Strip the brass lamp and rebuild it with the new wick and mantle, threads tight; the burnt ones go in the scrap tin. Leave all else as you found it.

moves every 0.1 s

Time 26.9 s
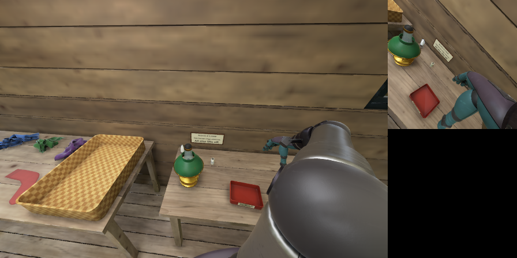C534 R589608354500600500486500599096t515488623i521606624m504606625r487607622l472604602e533538269 E491534

R501501501
B504501494
B516502479
R501501503 B531503461
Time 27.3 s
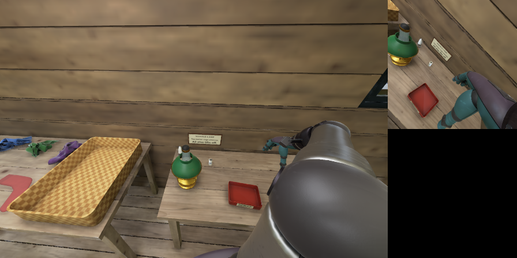C534 R588608354500600501486499599096t515488623i521606624m504606625r487607622l472604602e533538268 E491534

B542503448
B546504444
B542503448
B531503461
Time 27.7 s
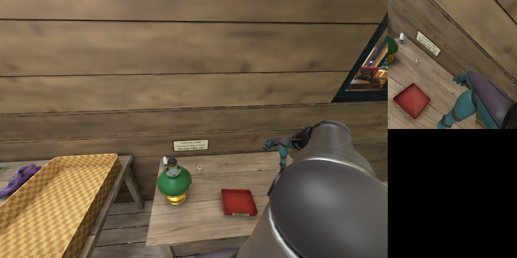C534 R588609353500600500486500599096t515488623i521606624m504606625r487607622l472604602e533538265 E491534

B515502480
hold
hold
hold
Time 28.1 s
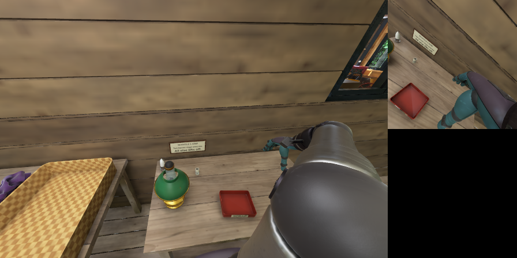C534 R588608353500600500486500599096t515488623i521606624m504606625r487607622l472604602e532538268 E491534

hold
hold
hold
hold
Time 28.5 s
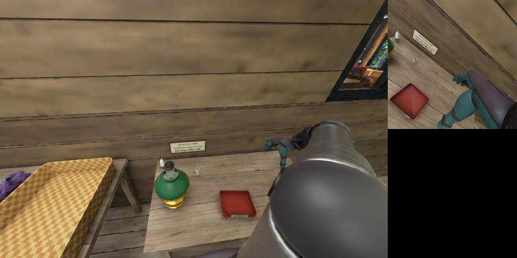C534 R588609353500600500486500599096t515488623i521606624m504606625r487607622l472604602e533538268 E491534

hold
E494512
E483536
E472561
E468571
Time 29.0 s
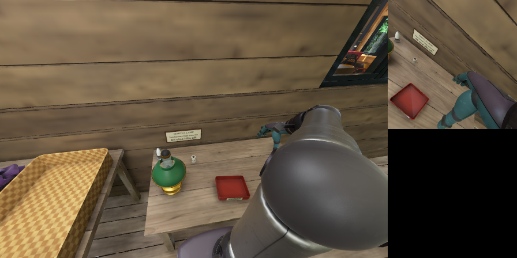C541 R581606359500600500480500598096t515488623i521606624m504606625r487607622l472604602e531536270 E488541

E474557
hold
hold
hold
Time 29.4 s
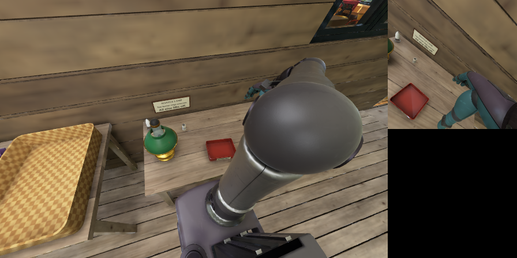C552 R569603367500600500472500596096t515488623i521606624m504606625r487607622l472604602e527533274 E483552

hold
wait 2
R499499499
R495493499
R487486499500499500500
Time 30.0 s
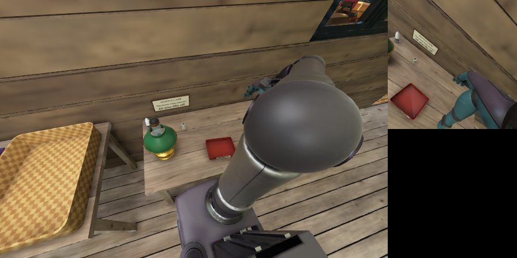C552 R569602367500600500472500596096t515488623i521606624m504606625r487607622l472604602e527532274 E483552

R471479499500495500500
R454475499500491500500
R438473498500485500500
R428474497500481500500
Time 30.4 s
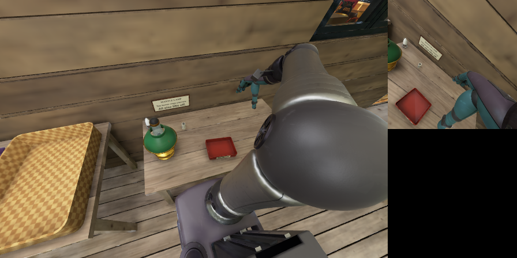C552 R556595367500600500463500593096t515488623i521606624m504606625r487607622l472604602e529533265 E483552

R423477497500478500500
R421480498500477500500
R420482498500476501500
R420484498500476501500
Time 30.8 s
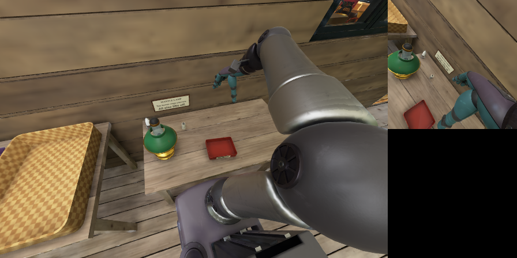C552 R529588367501600500440500580096t515488623i521606624m504606625r487607622l472604602e532533260 E483552

R419486497500477501500
R419488497500477500500
R419490497500477500500
R419492497500477501500
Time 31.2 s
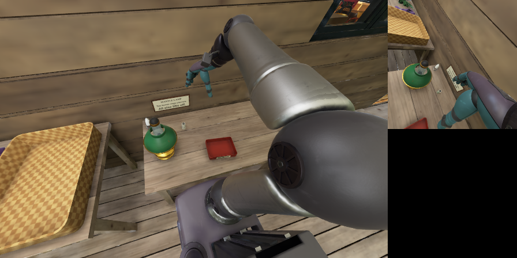C552 R502583366501600500421501561096t515488623i521606624m504606625r487607622l472604602e531533264 E483552

R418494497500477501500
R418496497499477501500
R419500497500477501500
R420505498500477501500
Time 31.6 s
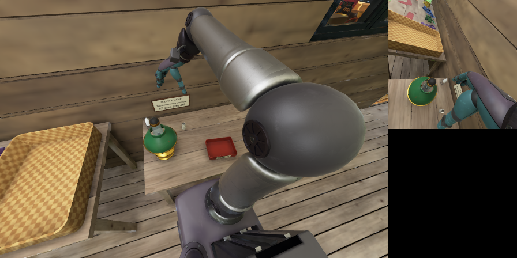C552 R474582366501600500407501538096t515488623i521606624m504606625r487607622l472604602e526532275 E483552

R425512497500480501500
R434519497500484501500
R453523498500489501500
R472523498
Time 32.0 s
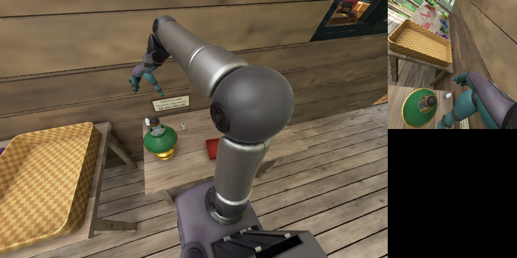C552 R451587365500600500402500518096t515488623i521606624m504606625r487607622l472604602e518534285 E483552

R489515499
R497508498
hold
hold
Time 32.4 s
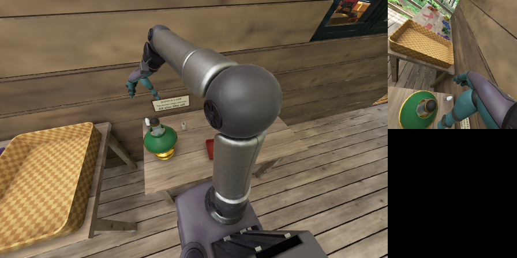C552 R447591365500600500401500516096t515488623i521606624m504606625r487607622l472604602e516534287 E483552

hold
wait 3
R504498499
R504498498
hold
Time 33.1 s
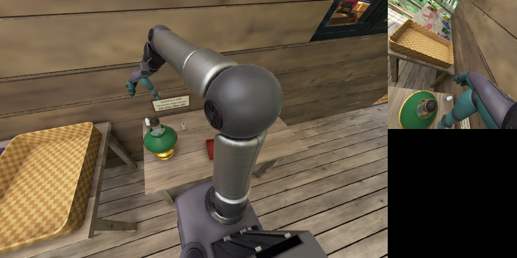C552 R448591365500600500401500516096t515488623i521606624m504606625r487607622l472604602e517534286 E483552

hold
hold
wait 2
Ri501500500r500487501l500497502
Ri502500500m501500500r500460494l502476507
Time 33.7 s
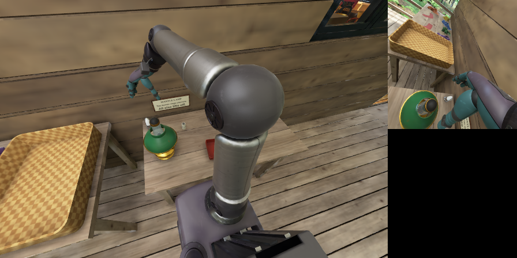C552 R448591365500600500401500516096t515488623i522605624m504606625r487597623l472602604e517534286 E483552

Ri502500500m502500500r502440468l506444494
Rm502500500r503452451l507441464
Rr502479456l504465454
Rr501496477l501494469
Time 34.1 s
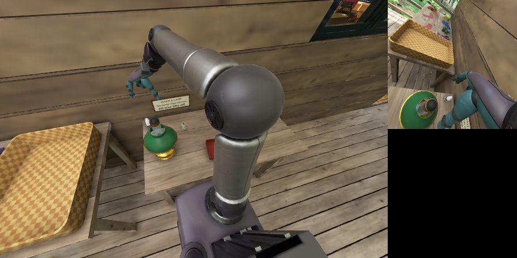C552 R448591365500600500401500516096t515488623i523606624m506606625r490540571l479537567e517534286 E483552

Rl500501487
Rl500501496
R502501499r500500498
R502507499l501500499e498508499
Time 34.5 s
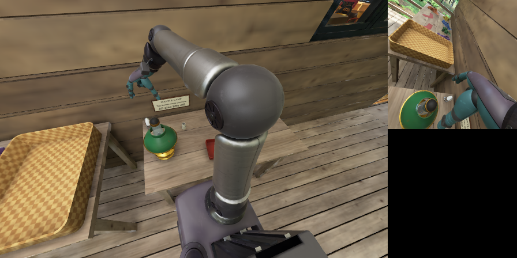C552 R448592365500600500401500516096t515488623i523606624m506606625r490540566l478539561e517534286 E483552

R502515499e498517499
R501523499e498525500
R501530499e499527501
R502531500e500527501
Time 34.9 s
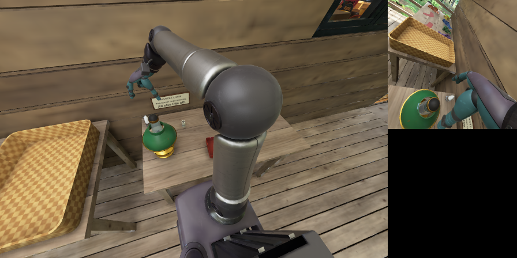C552 R448592365500600500401500516096t515488623i523606624m506606625r490540566l479539560e516533286 E483552

R502531499e500527501
R502527499e500527500
R501526499e500527500
R501524499e500527500
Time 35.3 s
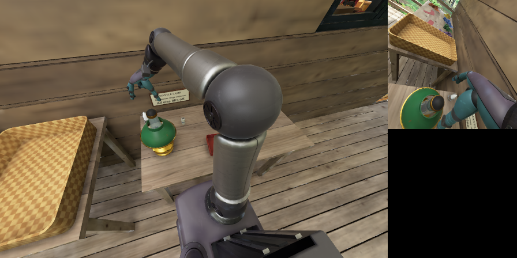C552 R448593365500600500401500516096t515488623i523606624m506606625r490540566l479539560e516533286 E483552

R501525499e500527500
R502526499e500527500
R502526499e500527500
R502525499e500527500
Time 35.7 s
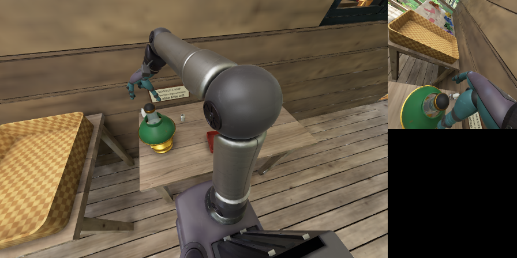C552 R448593365500600500401500516096t515488623i523606624m506606625r490540566l479539560e516533286 E483552

R502521499e500527500
R501514499e500521500
hold
hold
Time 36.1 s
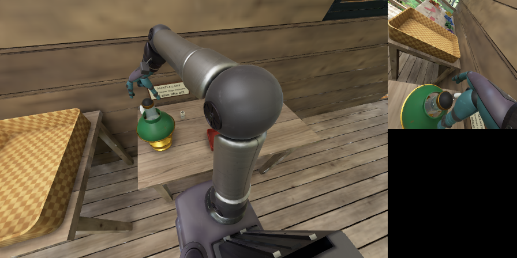C552 R448591365500600500401500516096t515488623i523606624m506606625r490540566l479539560e516534286 E483552

hold
hold
R501507503t500510501i500486501m500489500
R500514506t500512501i500485501m500488500
R500523506t500512501m500488500
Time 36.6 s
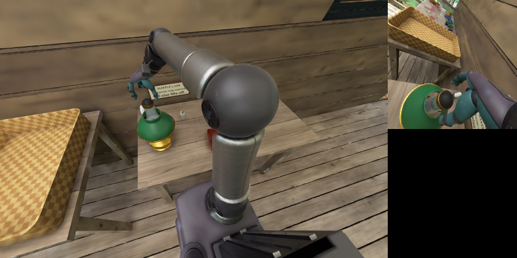C552 R448594366500600500401500516080t515498624i523592625m506596625r490540566l479539560e516535287 E483552

R500527503t500505500m500495500
R501525501t500502500i500499500m500499500
R501520499t500506500i500497500m500498500r500501499l500500499
R501512499t500503500i500499500m500499500r500501500
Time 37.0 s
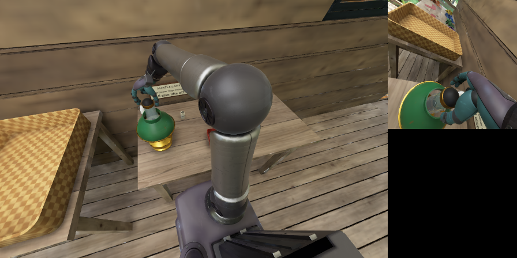C552 R447602367500600500401500516071t515504624i523589625m506592625r490540565l479539559e514535289 E483552

R501505499t500501500i501501500m500498500r500500501
Rt500498500r500500501
Ri500501500
Rl500500501
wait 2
Rt500511500i500488500m500488500
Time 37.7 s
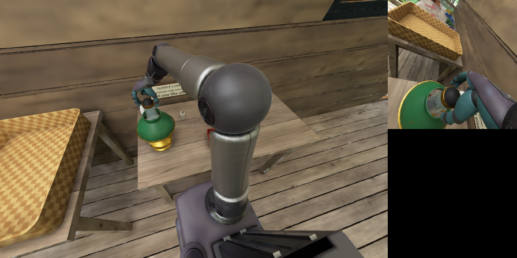C552 R447603367500600500401500516072t515503624i523590625m506590625r490540566l479539560e514535289 E483552

hold
R501499499500499500500t500511500i500489500m500488500
Rt500509500m500495500
Rt500498500i501500500m500498500
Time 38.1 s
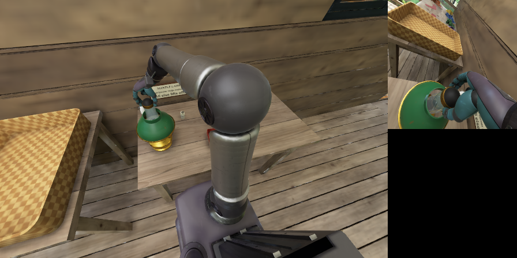C552 R447603367500600500401500515049t515514625i524578626m506578626r490540566l479539560e514535289 E483552

Rt500503499i500498499m500498499r500500499l500500499
Rt501509498i499495499m500495498r500500497l500500497
R502498499t501515498i499493499m500494498l501500497
R502493499t501513499r500500497l501501497
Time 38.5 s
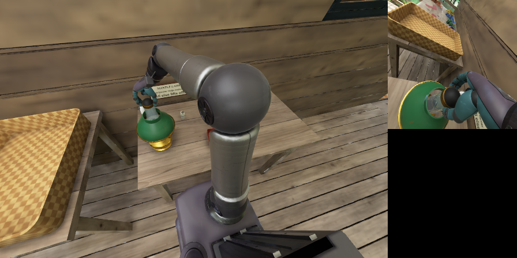C552 R447603367500600500401500515047t515514624i524577625m506577625r490540564l479539557e514535289 E483552

R502485499t500515499i500492500m500492499r500500497l501501497
R503473501i499492499r500500497
R504465504r500500497l500500498
R509467512500501500500r500500497l500500498
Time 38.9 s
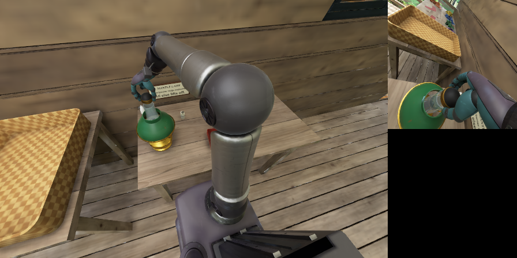C552 R448594368500600500401500515047t515514625i524576625m506576625r490540560l479540554e515535289 E483552

R514476521500502500500
R522495534500504500500r500501498l500501498
R529512544500506500500
R533529551500508500500
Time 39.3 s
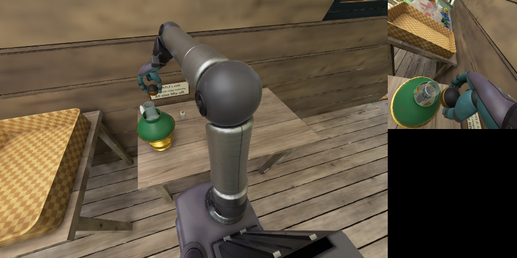C552 R455593380500600500402500520047t515514625i524576625m506576625r491541557l479541552e513536294 E483552

R534539553500509500500r499501499l500501499
R533546552500510500500
R533550550500510500500
R532553549501510500500r500501499e492519538
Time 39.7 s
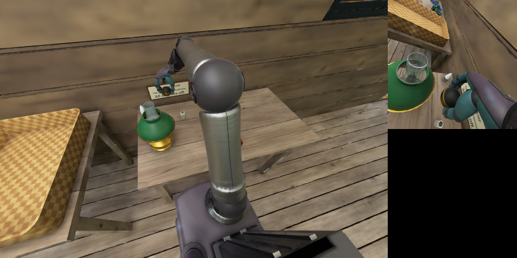C552 R466609397500600499405500531047t515514625i524576625m506576625r490542557l478542551e511541306 E483552

R531555547501510500500
R530556546501510500500
R530557545501510500500
R529558544501510500500
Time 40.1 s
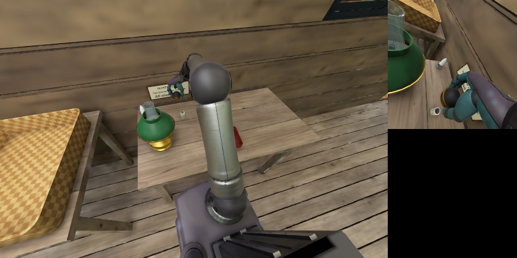C552 R476628413500600500409500542047t515514625i524576625m506576625r490542556l478542551e509549319 E483552

R528559543500510500500
R527560541500510500500
R526562540500511500500e502539541
R525563539501511500500e503542539
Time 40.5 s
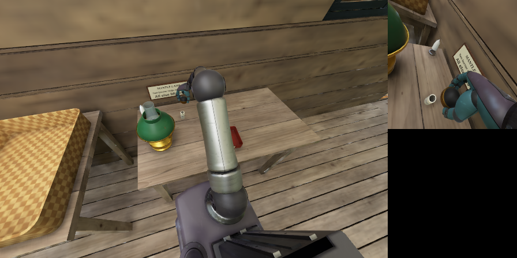C552 R485649427500600499415501552047t515514625i524576625m506576625r490542556l478542551e511560333 E483552

R524564537501510500500e504545538
R522564533501509500500e506547535
R519563528501507500500e507547532
R513555520501505500500e506541525
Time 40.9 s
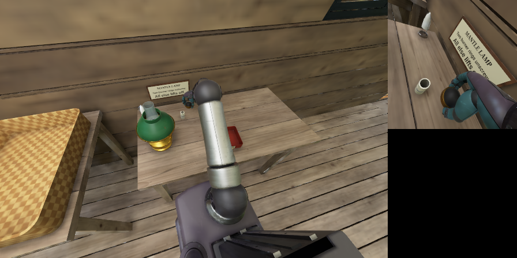C552 R492670438500600499420501560047t515514625i524576625m506576625r490542556l478542551e512575345 E483552

R509545512e505532518
R504531505
R502520501
R501510500
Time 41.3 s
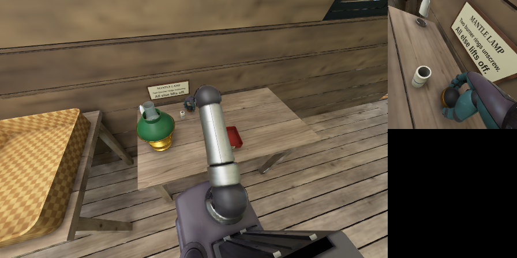C552 R493681440500600500421500562047t515514625i524576625m506576625r490542556l478542551e514584350 E483552

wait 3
Rt501508499i500497500m500496499
Rt500501500i500500501m500499500
Rt500498500i500502500m500502500
R500499499500499500500t500496500i500504500m500504500
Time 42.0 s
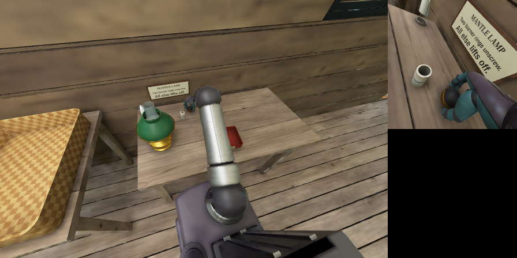C552 R493682441500600500421500562051t515512625i524578626m506578626r490542556l478542551e514585351 E483552

R500493499t500491500i500511500m500512500r500499502l500499501
R500484499t500490500i500512500m500513500r500497503l501497503
R500471499t500494500m500509500r500499506l501498505
R499461497r500499504l500499503
